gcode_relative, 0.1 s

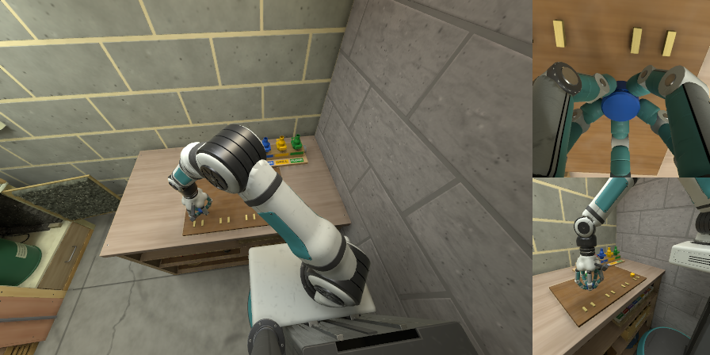R 419 442 97, 0 0 -100, 75 67 0, 27, tips 0 -21 145, 20 -5 145, 11 18 145, -14 17 145, -21 -8 145. Base. Head -7 54. Camera 14 181 876, 58 -7 -81, -12 -99 0

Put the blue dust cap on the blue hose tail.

G91 G1 X16.9 Y-16.2 Z7.4 A-0.1 B-0.4 C-0.6 S11.8
